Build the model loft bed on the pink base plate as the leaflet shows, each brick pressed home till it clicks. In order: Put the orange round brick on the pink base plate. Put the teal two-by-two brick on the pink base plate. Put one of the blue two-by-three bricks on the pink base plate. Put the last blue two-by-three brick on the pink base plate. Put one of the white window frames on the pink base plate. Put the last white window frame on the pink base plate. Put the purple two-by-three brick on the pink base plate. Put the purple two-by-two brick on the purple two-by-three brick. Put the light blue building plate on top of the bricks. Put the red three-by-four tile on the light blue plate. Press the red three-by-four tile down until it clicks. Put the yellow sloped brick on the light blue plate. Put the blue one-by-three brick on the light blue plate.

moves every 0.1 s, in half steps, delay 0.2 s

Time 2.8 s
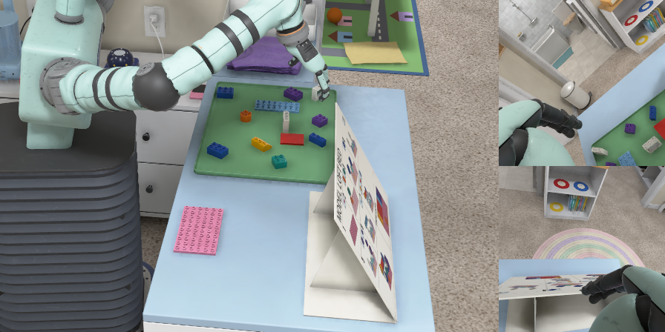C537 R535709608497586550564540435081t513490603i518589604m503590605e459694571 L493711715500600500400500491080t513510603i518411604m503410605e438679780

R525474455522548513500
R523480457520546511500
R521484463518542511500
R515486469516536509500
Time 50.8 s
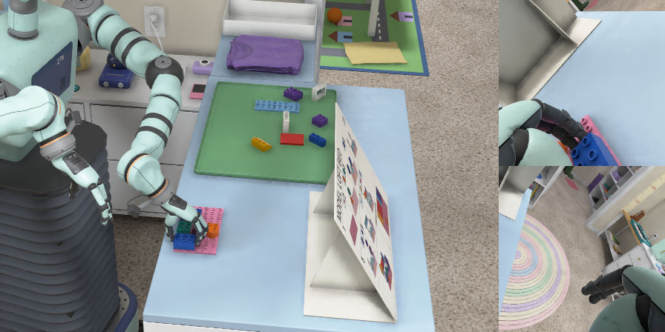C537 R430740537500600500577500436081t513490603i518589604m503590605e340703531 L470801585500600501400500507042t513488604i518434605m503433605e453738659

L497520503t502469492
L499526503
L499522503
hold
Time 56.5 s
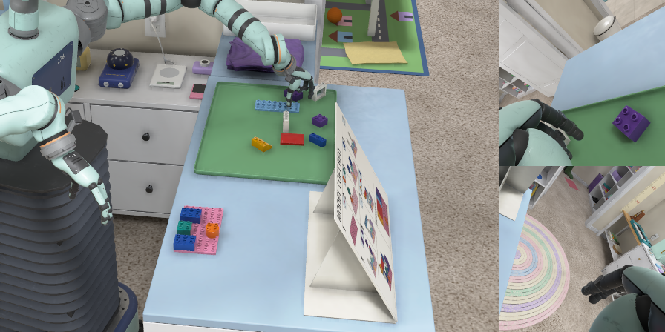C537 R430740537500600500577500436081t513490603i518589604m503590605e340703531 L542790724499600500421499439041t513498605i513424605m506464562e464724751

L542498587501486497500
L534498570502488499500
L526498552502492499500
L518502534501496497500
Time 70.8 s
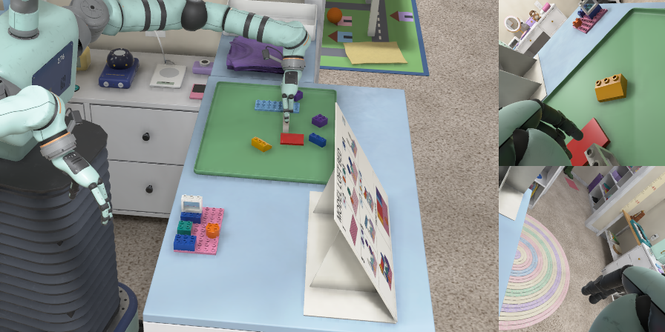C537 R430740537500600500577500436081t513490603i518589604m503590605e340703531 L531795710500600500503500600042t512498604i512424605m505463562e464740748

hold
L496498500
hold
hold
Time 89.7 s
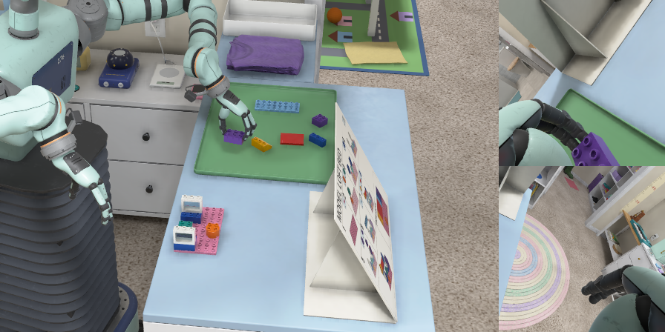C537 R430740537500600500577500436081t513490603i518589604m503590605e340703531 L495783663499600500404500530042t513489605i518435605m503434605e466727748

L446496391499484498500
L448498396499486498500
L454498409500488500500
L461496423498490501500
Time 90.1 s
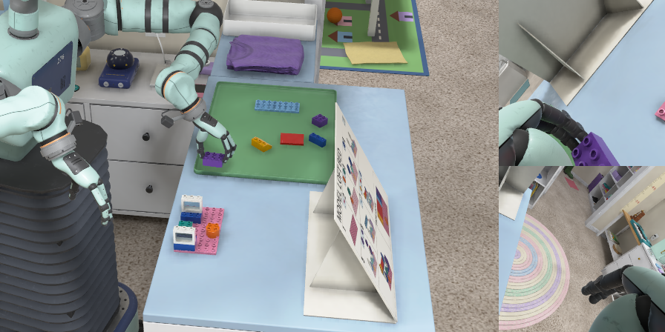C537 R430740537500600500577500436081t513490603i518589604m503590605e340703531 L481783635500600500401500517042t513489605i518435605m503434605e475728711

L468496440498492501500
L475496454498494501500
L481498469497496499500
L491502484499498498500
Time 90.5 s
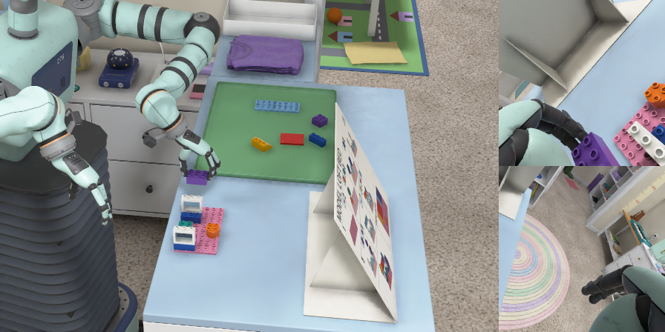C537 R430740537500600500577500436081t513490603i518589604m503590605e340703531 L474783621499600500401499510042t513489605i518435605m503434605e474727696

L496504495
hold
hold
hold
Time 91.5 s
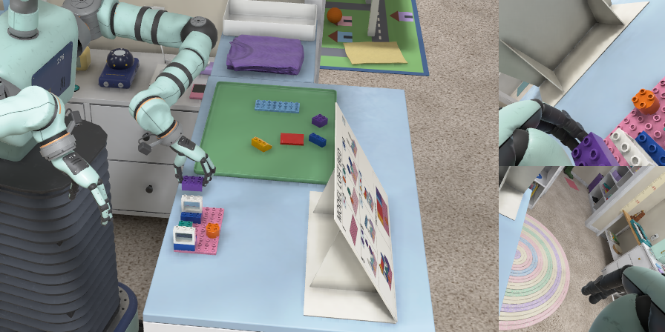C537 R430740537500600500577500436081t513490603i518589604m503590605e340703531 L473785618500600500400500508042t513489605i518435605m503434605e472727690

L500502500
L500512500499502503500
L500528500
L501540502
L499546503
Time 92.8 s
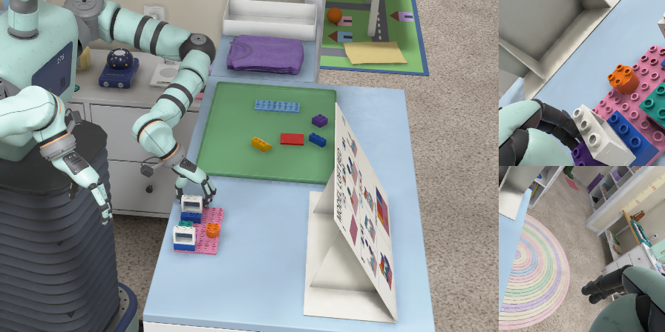C537 R430740537500600500577500436081t513490603i518589604m503590605e340703531 L473800617499600500400499509042t513489605i518435605m503434605e471738690

L498502501
hold
hold
L498506501t503470492i499519496m501512498
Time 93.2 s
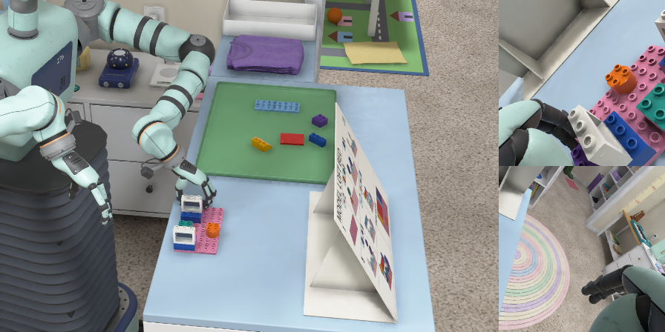C537 R430740537500600500577500436081t513490603i518589604m503590605e340703531 L473801617499600500400499509042t513489605i518435605m503434605e471739689

L498514501t503469492i499520496
L497520503
L499524503t504469492
L498522501t503469492i500520495m500512497
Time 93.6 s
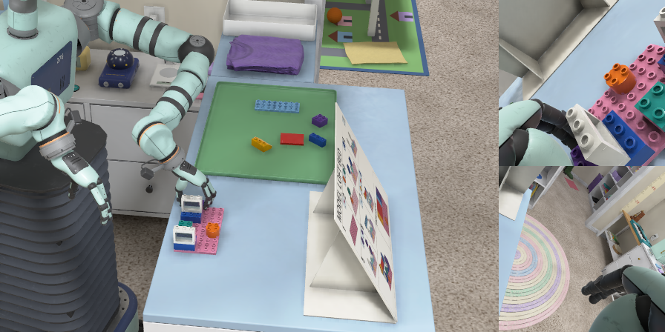C537 R430740537500600500577500436081t513490603i518589604m503590605e340703531 L473802617499600499400499509041t513489604i517435605m504434605e471739689

hold
hold
L497512503t501484498i500510499m500506499
L497504503500500500500t500499500i500499500m500500501
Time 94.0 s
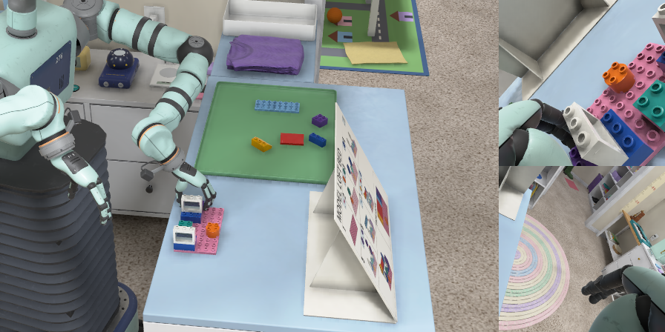C537 R430740537500600500577500436081t513490603i518589604m503590605e340703531 L473802617500600499400500509041t512489604i517436605m504435605e470740689

L496502502t500501500i500499500m500499500
L496500502t500501500i500498500m500498500
L497496503t500501500i500498500m500497500
L497494503t500502500i500497500m500497500
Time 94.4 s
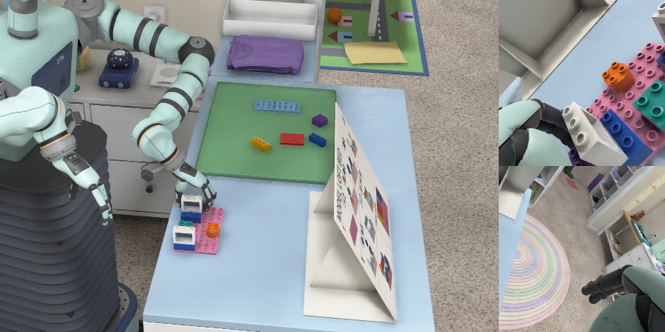C537 R430740537500600500577500436081t513490603i518589604m503590605e340703531 L473802617499600499400500509045t512492604i518434605m504434605e471740689

Lt500507499i500491500m500491500
L499492503t500507500i500491500
L502484505
L508472512500498500500t500502500
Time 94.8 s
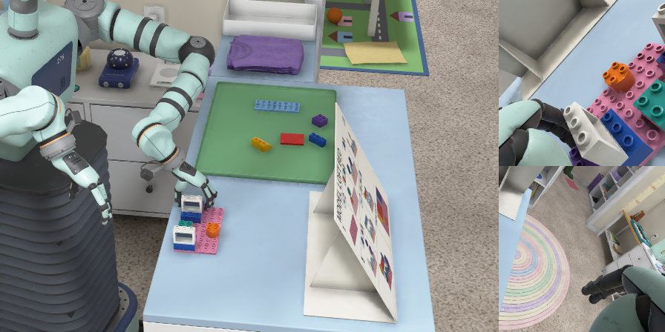C537 R430740537500600500577500436081t513490603i518589604m503590605e340703531 L473802617499600499400500509054t512495604i518428605m504428605e471740689

L522464534500492500500
L541464556500486500500
L563476579500480500500
L575492598500476500500
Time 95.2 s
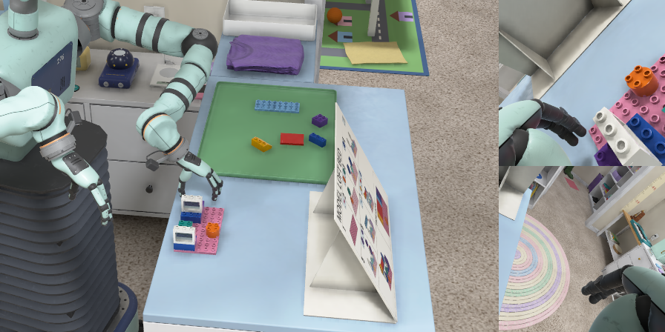C537 R430740537500600500577500436081t513490603i518589604m503590605e340703531 L477796622500600499400500505062t512499604i518423605m504424605e472736693

L581498606502476499500
L581498606502474499500
L581498606502474499500
L581498606500474500500
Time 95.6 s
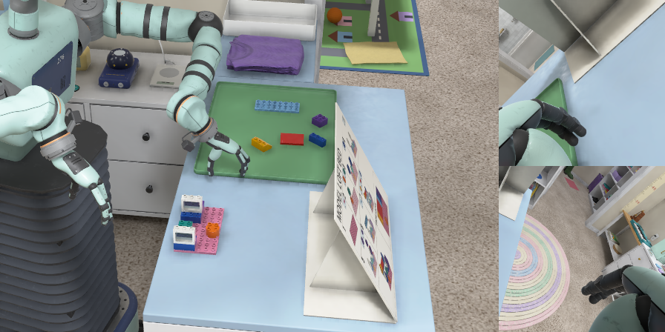C537 R430740537500600500577500436081t513490603i518589604m503590605e340703531 L497794646500600499401500485062t512499604i518423605m504424605e475732715

L581496606500474500500
L584496607502474499500
L584498607502474499500
L581498606501474497500
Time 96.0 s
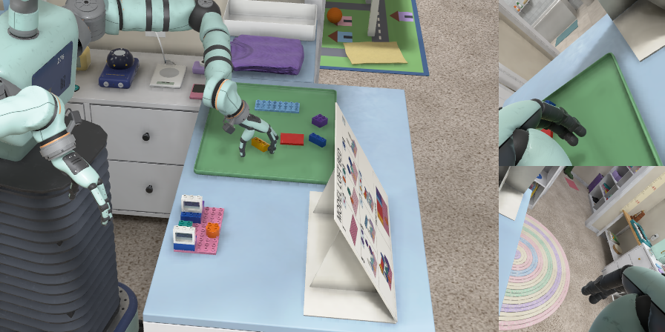C537 R430740537500600500577500436081t513490603i518589604m503590605e340703531 L513794666499600499405499468062t512499604i518423605m504424605e473731728

L581498606501474497500
L580496604499476498500
L579496600500476500500
L574498596502476499500
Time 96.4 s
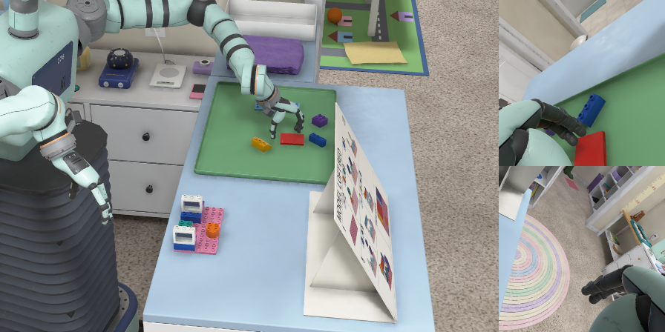C537 R430740537500600500577500436081t513490603i518589604m503590605e340703531 L532794689500600500414499450062t512499604i518423605m504424605e470731737

L566498582501480497500
L554496570501484497500e508506479
L540498554501486497500
L529498540501490497500
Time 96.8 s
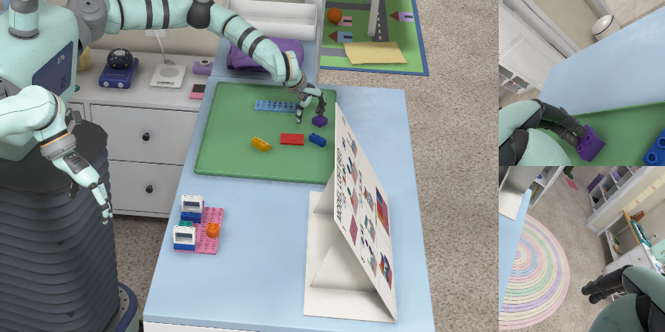C537 R430740537500600500577500436081t513490603i518589604m503590605e340703531 L550794711499600500424499435062t512499604i518423605m504424605e470733736

L517504523501494497500
L509510509
L502508505
hold
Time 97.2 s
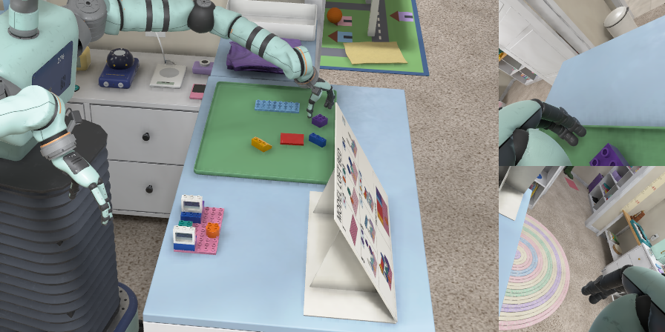C537 R430740537500600500577500436081t513490603i518589604m503590605e340703531 L554796717500600500428500431062t512499604i518423605m504424605e471734734

hold
L497496499
L497498499t501495500i500504500m500503500
L498508501t501493500i500506500m500505500
L496518502i500506500
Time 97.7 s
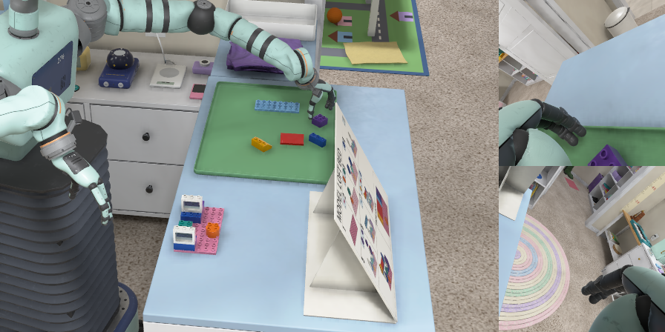C537 R430740537500600500577500436081t513490603i518589604m503590605e340703531 L555796717500600500428500431062t512498604i518423605m504424605e471735733

L496520502t500495500i500505500m500505500
L498518501500500500500t500495500m500501500
L498510501t500489500i500507500m500503500
Lt500498500i500501500m500501500
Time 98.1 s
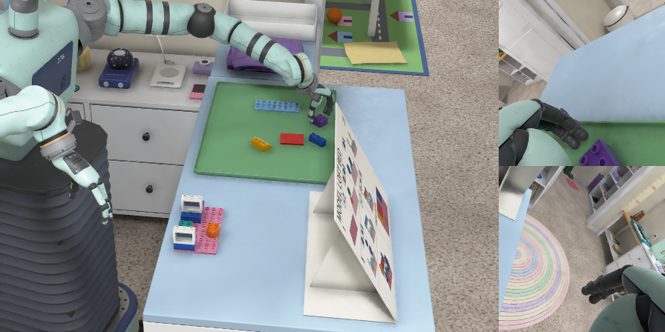C537 R430740537500600500577500436081t513490603i518589604m503590605e340703531 L555801717500600500428500431049t513492604i518430605m504429605e471737732

Lt500502500m500502500
hold
hold
hold
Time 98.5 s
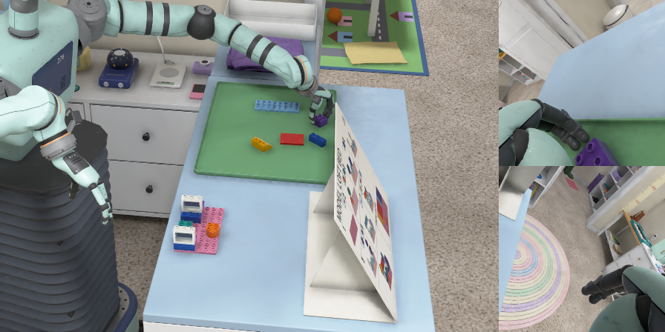C537 R430740537500600500577500436081t513490603i518589604m503590605e340703531 L555802717500600500428500431044t513488604i518432605m504431605e471738731

hold
L497496499
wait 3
Lt500495500i500505500m500505500
hold
Lt500495500i500505500
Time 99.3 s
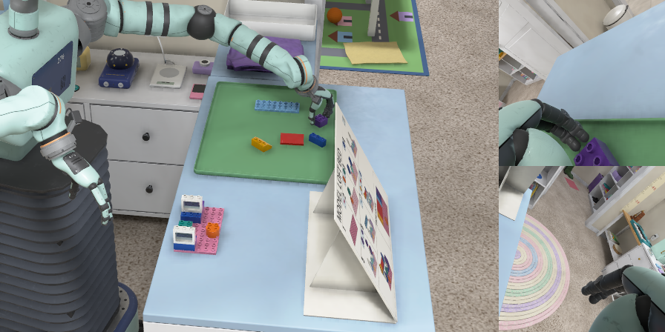C537 R430740537500600500577500436081t513490603i518589604m503590605e340703531 L555802717500600500428500431044t513490604i518432605m504432605e471738731

Lt500496500i500505500m500505500
Lt500496500
Li500504500m500504500
Lt500496500i500504500m500504500
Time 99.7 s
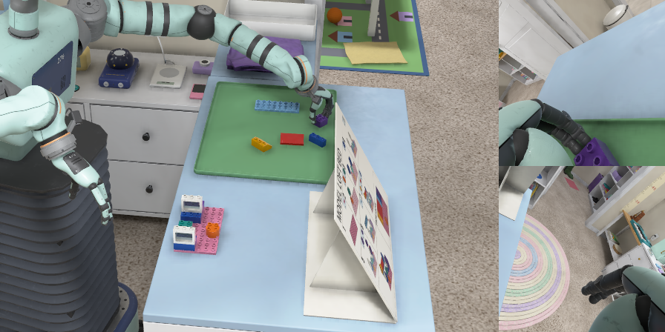C537 R430740537500600500577500436081t513490603i518589604m503590605e340703531 L555802717500600500428500431034t513485604i518438605m504438605e471738731

Li500504500m500504500
Lt500501500i500499500m500502500
Lt500493499i500503499
Lt501485497i500508498m500503499
Lt501479495i500512497m500505498
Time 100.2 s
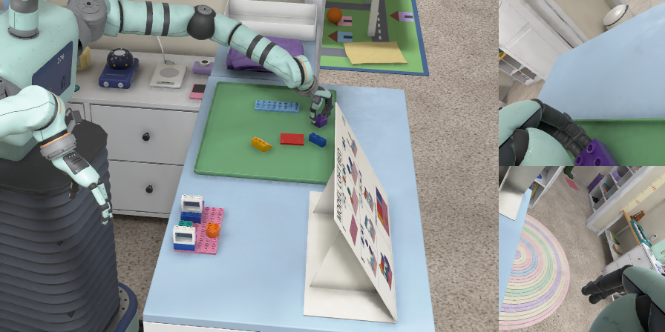C537 R430740537500600500577500436081t513490603i518589604m503590605e340703531 L555802717500600500428500431029t513483604i518441605m504441605e471738731

L496490500m500506498
L492478497t501480495i499513497m500508498
L480458480500504500500
L463432458500512500500
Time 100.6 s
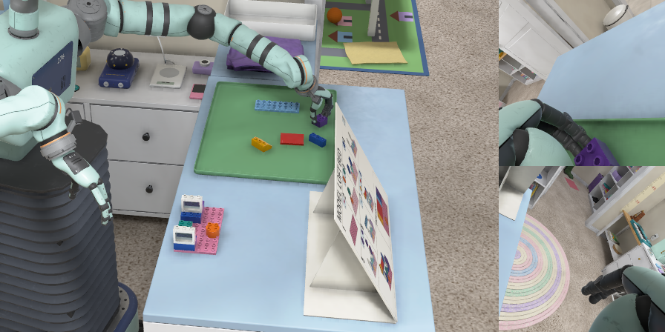C537 R430740537500600500577500436081t513490603i518589604m503590605e340703531 L555801717500600500428500431026t513480604i518442605m504441605e471738732

L443424434500518500500i500513496m500508497e493450532
L425434413498520501500
L413454401499524503500
L411476398501526502500
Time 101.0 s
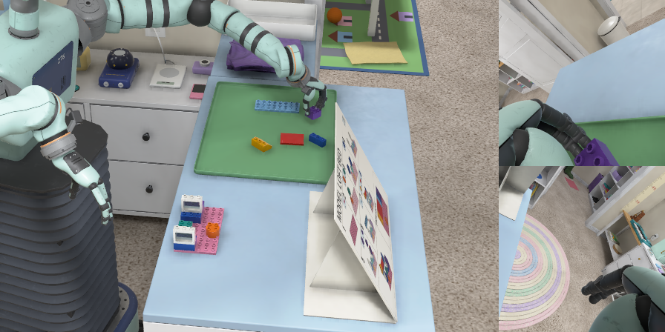C537 R430740537500600500577500436081t513490603i518589604m503590605e340703531 L545788705501600500421501439026t513481605i517442605m503442605e469727740

L413490397501526502500
L411496398499526503500
L411496396499526503500
L411496396499524503500
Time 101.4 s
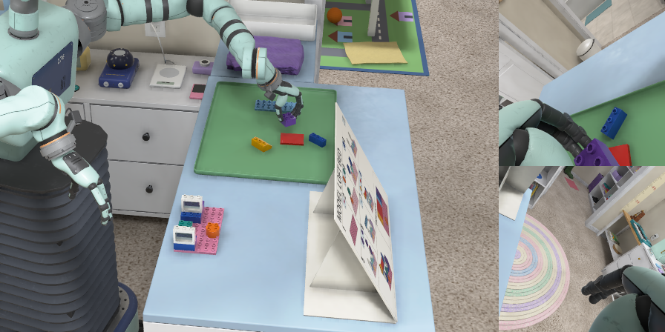C537 R430740537500600500577500436081t513490603i518589604m503590605e340703531 L528783686501600501412502453026t513481605i518442605m503442605e470725739

L411498396499524503500
L411498396499526503500e517496431
L411498396501526502500
L411498397500526500500
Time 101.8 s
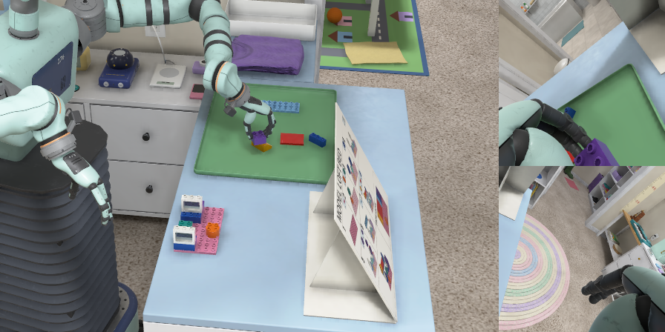C537 R430740537500600500577500436081t513490603i518589604m503590605e340703531 L506783660501600500404501473026t513481605i518442605m503442605e474724724

L415496400498526501500
L417496404498524501500
L423496414498522501500
L436498426498520501500
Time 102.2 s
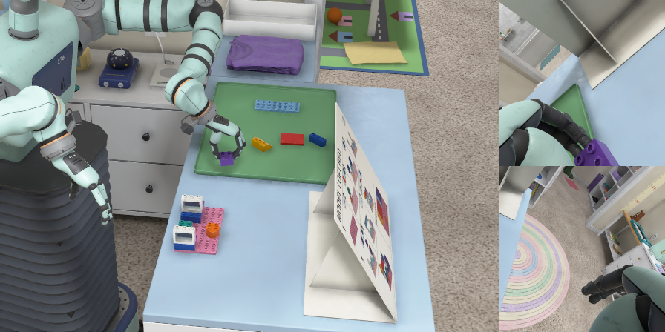C537 R430740537500600500577500436081t513490603i518589604m503590605e340703531 L489783640501600501401501490026t513481605i518443605m503442605e475724710

L449498442498516501500t502479494i499512497m500507498
L461496458498512501500
L472498473498508501500
L483504486
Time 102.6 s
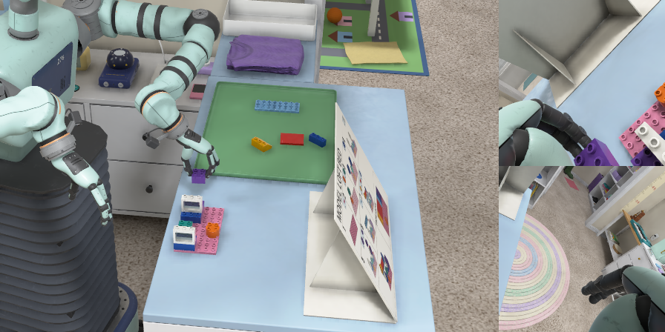C537 R430740537500600500577500436081t513490603i518589604m503590605e340703531 L475783622501600500400501505026t513481605i518442605m503442605e473724694

L491504495500502500500
hold
hold
hold
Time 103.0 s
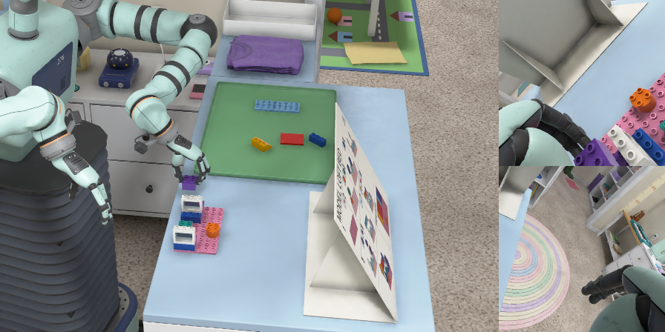C537 R430740537500600500577500436081t513490603i518589604m503590605e340703531 L471784618500600500400500509026t513481605i517442605m503442605e472725689

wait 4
L501502502498502501500
L500510500496502502500
L500526500496502502500
L499540503
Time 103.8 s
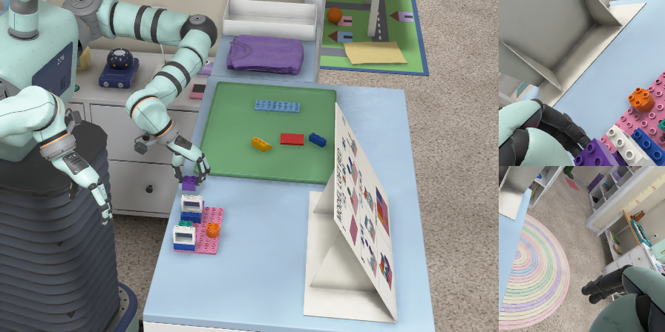C537 R430740537500600500577500436081t513490603i518589604m503590605e340703531 L471785618500600500400500510026t513481605i517442605m503442605e472725690

L499538503
L499526503
L498514501
L498508501
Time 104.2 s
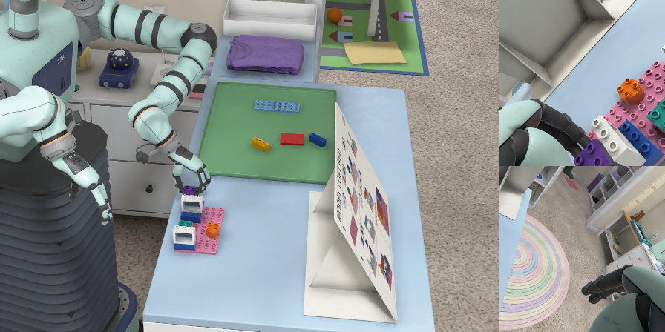C537 R430740537500600500577500436081t513490603i518589604m503590605e340703531 L471793618499600498401499510026t513481605i517442605m503442605e472732690

L498504501
L497502499
L497502499
hold
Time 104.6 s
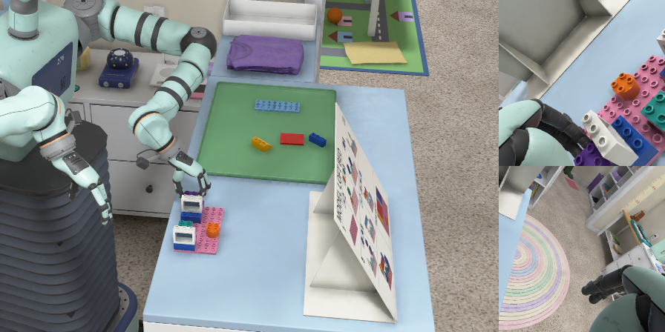C537 R430740537500600500577500436081t513490603i518589604m503590605e340703531 L471795617499600498401499510026t513481605i517442605m503442605e472734690

hold
L499498503t502478493i500514496m501508497
L502496504t502477492i500515495
Lt502476492
L499498503
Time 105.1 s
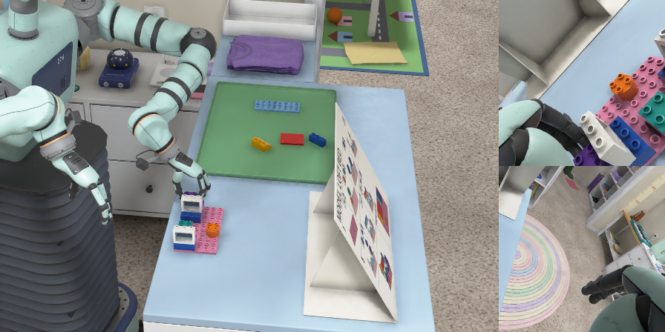C537 R430740537500600500577500436081t513490603i518589604m503590605e340703531 L471796617499600498401499510026t513481605i517442605m503442605e472734689

L497500503e499512503
L497502503
L499508503
L498514501
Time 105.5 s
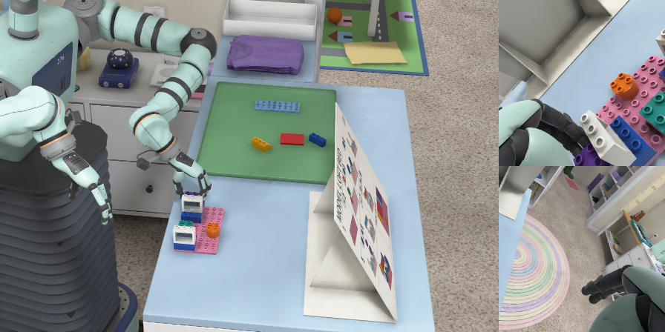C537 R430740537500600500577500436081t513490603i518589604m503590605e340703531 L471796617499600498401499510026t513480604i517442605m504442605e472735690

L498518501
L499518503
L497518503
hold
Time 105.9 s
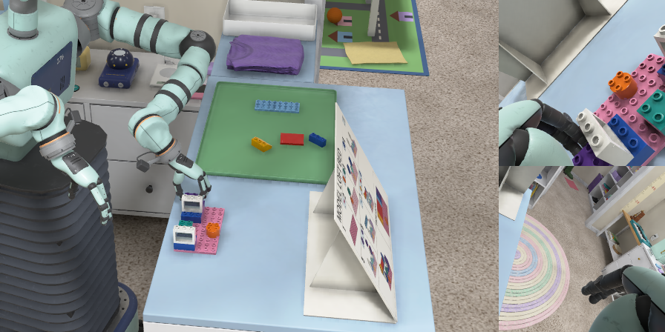C537 R430740537500600500577500436081t513490603i518589604m503590605e340703531 L471797617500600498401500510025t513481604i517442605m504442605e471736690

L499518503
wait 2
L499510503500500500500t502482495i500511497m500506498
L498504501t500494499i500504500m500502500
L498504501t500501500i500499500m500499500
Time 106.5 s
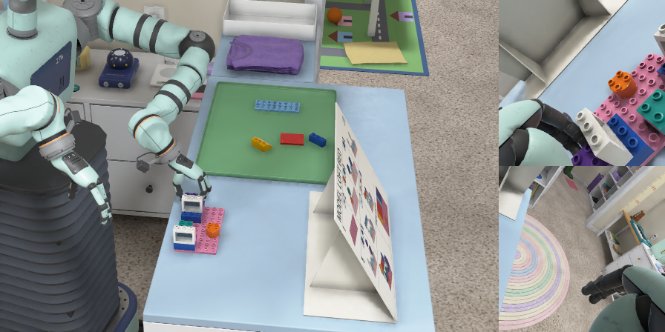C537 R430740537500600500577500436081t513490603i518589604m503590605e340703531 L471797617500600498401500510025t513481604i517443604m504442604e471736690

L496502502t500501500
L497498503t500501500i500498500m500498500
Lt500502500i500498500m500498500
Lt500506500i500494500m500494500
